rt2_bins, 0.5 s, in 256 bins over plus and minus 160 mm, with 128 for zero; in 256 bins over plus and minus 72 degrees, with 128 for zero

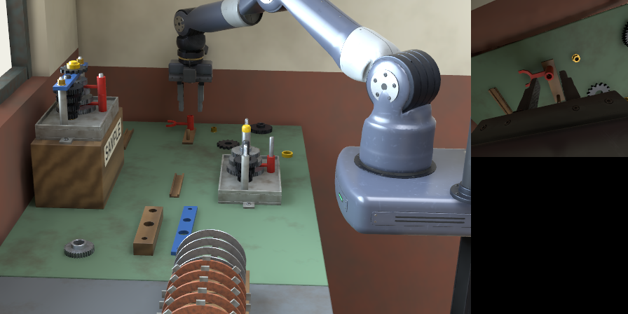R 510 -476 70, 0 -1 -100, -100 1 0, 38. Camera 368 1437 669, 1 -93 -36, -100 -2 2

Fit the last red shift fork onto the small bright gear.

0 128 129 128 128 128 128 167
